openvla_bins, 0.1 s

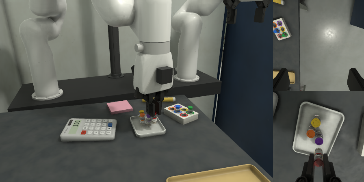R 48 41 593, 2 93 36, 87 -19 45, 13. L 316 -210 626, 2 93 36, 96 -12 25, 89. Camera 1084, -2 -93 -36

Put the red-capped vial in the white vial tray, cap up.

128 132 129 128 128 128 0 128 128 128 128 128 128 255
